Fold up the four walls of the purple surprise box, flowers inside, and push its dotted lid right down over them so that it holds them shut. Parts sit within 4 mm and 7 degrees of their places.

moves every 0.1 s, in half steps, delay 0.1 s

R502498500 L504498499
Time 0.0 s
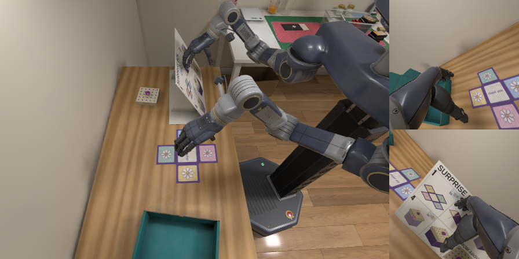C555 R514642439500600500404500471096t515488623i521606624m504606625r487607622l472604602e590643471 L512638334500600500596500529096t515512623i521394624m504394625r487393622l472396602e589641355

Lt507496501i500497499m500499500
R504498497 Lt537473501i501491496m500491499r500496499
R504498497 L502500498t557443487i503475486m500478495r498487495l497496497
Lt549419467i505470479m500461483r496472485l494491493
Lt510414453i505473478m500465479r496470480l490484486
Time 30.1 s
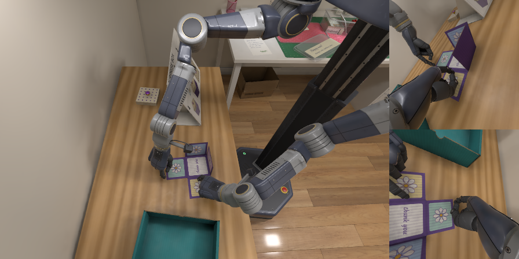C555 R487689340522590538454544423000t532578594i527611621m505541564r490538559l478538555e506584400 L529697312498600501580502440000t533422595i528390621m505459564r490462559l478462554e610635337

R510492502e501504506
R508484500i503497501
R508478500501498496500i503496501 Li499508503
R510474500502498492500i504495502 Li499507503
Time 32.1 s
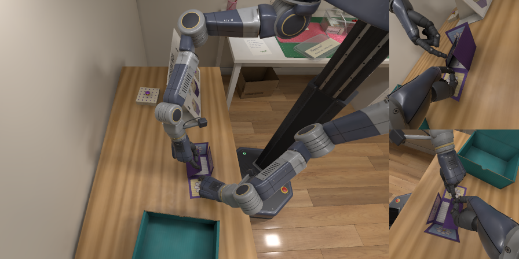C555 R513680345536584541507541409000t532578594i532606623m505541564r490538559l478538555e508592415 L529697312498600502580503440000t533422595i529391621m505459564r490462559l478462554e610635337

R514544503492484492500i498502499
R508534500495490495500i497502499
R504520499i497501499
R502508500i497502499
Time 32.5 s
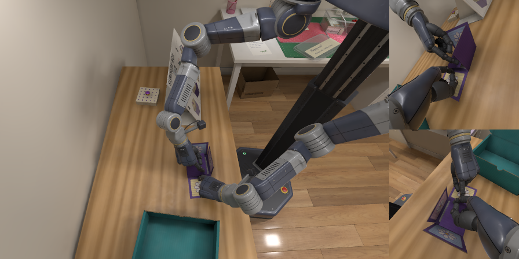C555 R516688346536584540519535408000t532578594i529609622m505541564r490538559l478538555e510599413 L529697312498600502580502440000t533422595i529391621m505459564r490462559l478462554e610635337

Ri498502499
hold
Ri500501500
hold
Ri501500500
hold
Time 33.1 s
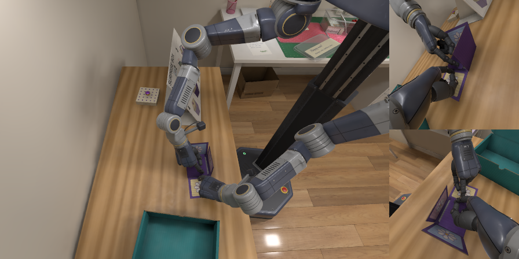C555 R516689346536585540519535408000t532578594i527611621m505541564r490538559l478538555e510600413 L529697312498600502580502440000t533422595i529391621m505459564r490462559l478462554e610635337

hold
hold
Ri501499500 Li498504502
hold
hold
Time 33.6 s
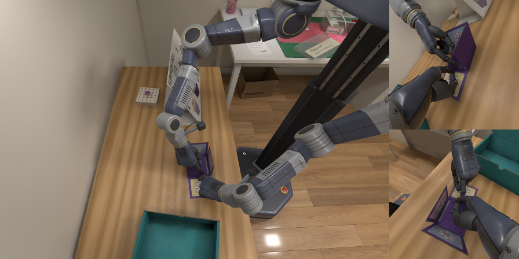C555 R516689346536585540519535408000t532578594i529610621m505541564r490538559l478538555e510599413 L529697312498600502580502440000t533422595i529390621m505459564r490462559l478462554e610635337

hold
Li499503502
hold
Ri500499501 Li499503501
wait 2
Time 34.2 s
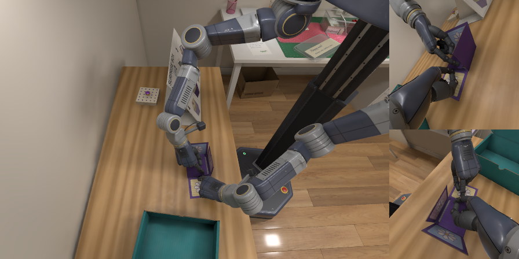C555 R516689346536585540519535408000t532578594i529609622m505541564r490538559l478538555e510600413 L529697312498600502580502440000t533422595i529390622m505459564r490462559l478462554e610635337

Li499503501
Ri499500500
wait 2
Ri500501500
Li499504501
R502494500500500502500
R502480500499502506500i500501499
R500466500497506512500i500500499
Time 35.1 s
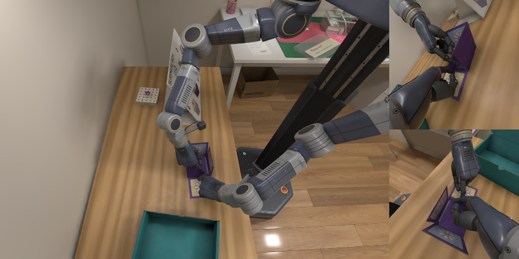C555 R516688346535585539518535408000t532578594i528610622m505541564r490538559l478538555e510599413 L529697312498600502580502440000t533422595i529390621m505459564r490462559l478462554e610635337

R492452500496512518500e486450528
R482448500495514523500
R474454498496514526500i500500501
R470466497495514523500
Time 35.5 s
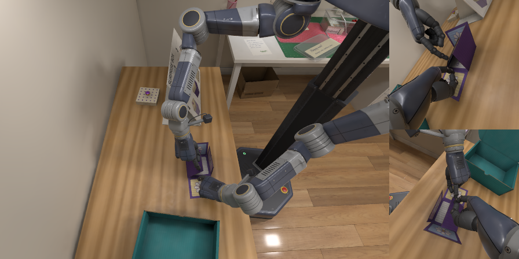C555 R511677346523591533503533406000t532578594i528610621m505541564r490538559l478538555e507586421 L529697312498600502580502440000t533422595i529390621m505459564r490462559l478462554e610635337

R468476497493512521500
R468484495494512519500i500499500
R468492495496510516500 Li499505502
R468488505493508515500e500480510
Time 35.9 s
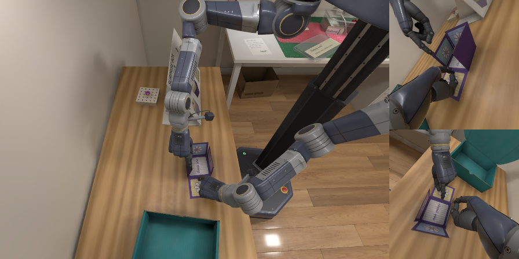C555 R504674345513595528490529405000t532578594i528609622m505541564r490538559l478538555e507581423 L529697312498600502580502440000t533422595i529390621m505459564r490462559l478462554e610635337

R464464523482510516500e509474549
R465446537476510517500e522472585
R478450544477508513500e527476582
R490464535484506509500e525484563
